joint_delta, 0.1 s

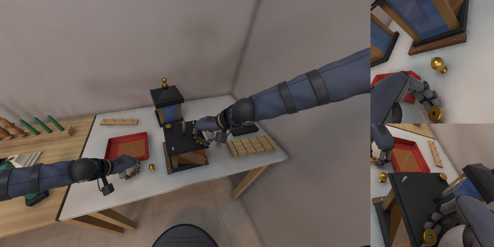R joints 135 29 -145 125 79 -15 45, 444 -68 180, -1 1 -100, 59 80 0, 20, tips 15 29 124, 24 63 125, 6 64 125, -10 42 60, -21 40 55. L joints 86 78 -124 130 39 -30 37, 379 244 15, 0 0 -100, -77 63 0, 19, tips 15 -29 124, 24 -63 126, 6 -64 125, -10 -42 58, -21 -41 53. Torso joints 696. Base. Head 0 45. Camera 132 0 590, 71 0 -70, 0 -100 0

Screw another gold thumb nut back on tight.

R433553606537340317739485t502509498i499495499m500495498r500500500l501500501 L501500500500501500499484t502484496i498509497m500506498r500499499l500500500 B500500500
